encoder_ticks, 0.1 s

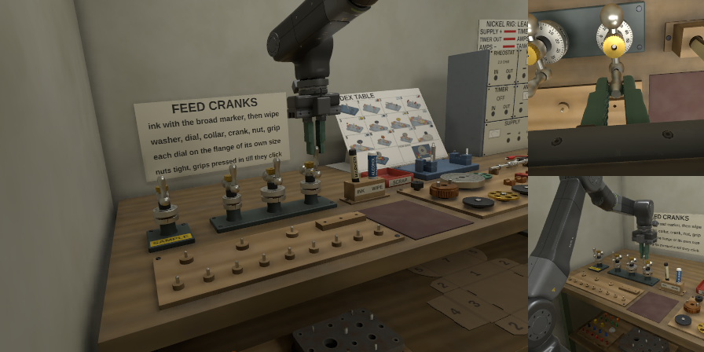R joints -11 48 57 0 76 9, 684 54 1011, 0 1 -100, 2 -100 -1, 15. Torso joints 466. Camera 19 415 1129, 92 -32 -22, -35 -93 -8
1926,2590,2691,2053,2910,2154,15,466

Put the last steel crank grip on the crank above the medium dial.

1927,2595,2699,2056,2897,2152,9,466
